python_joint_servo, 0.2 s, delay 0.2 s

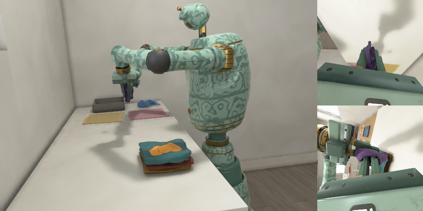R joints 109 41 -117 116 29 5 115, 465 12 1078, 22 92 -32, 44 -39 -81, 7. L joints 100 28 -86 96 -107 97 114, 474 45 1054, -7 -30 -95, 97 -25 1, 17. Torso joints 331. Base. Camera 506 1372 1282, -13 -97 -22, -99 15 -6
right.servo_j([1.900, 0.723, -2.042, 2.032, 0.514, 0.085, 2.011])
right.gripper.move(0.007)
left.servo_j([1.737, 0.486, -1.495, 1.673, -1.863, 1.689, 1.989])
left.gripper.move(0.017)
torso.move(0.331)
base.move(0.000, 0.000, 0.000)

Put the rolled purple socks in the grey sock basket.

right.servo_j([1.931, 0.758, -2.070, 2.052, 0.467, 0.113, 1.965])
right.gripper.move(0.009)
left.gripper.move(0.014)
